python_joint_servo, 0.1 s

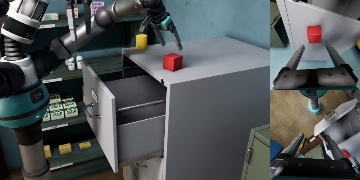R joints 161 0 -118 62 -18 109 -125, 275 41 1629, 0 0 -100, 0 100 0, 80. L joints -50 147 71 64 -97 108 -96, 507 326 1540, 24 49 -84, -91 42 -1, 77. Torso joints 533. Camera 771 -721 1837, -34 84 -42, 93 37 -1
right.servo_j([2.811, 0.008, -2.054, 1.081, -0.311, 1.895, -2.178])
right.gripper.move(0.080)
left.servo_j([-0.871, 2.557, 1.246, 1.122, -1.689, 1.877, -1.678])
left.gripper.move(0.077)
torso.move(0.533)

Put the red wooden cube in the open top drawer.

right.servo_j([2.811, 0.008, -2.054, 1.079, -0.311, 1.895, -2.178])
left.servo_j([-0.876, 2.550, 1.242, 1.124, -1.684, 1.869, -1.684])
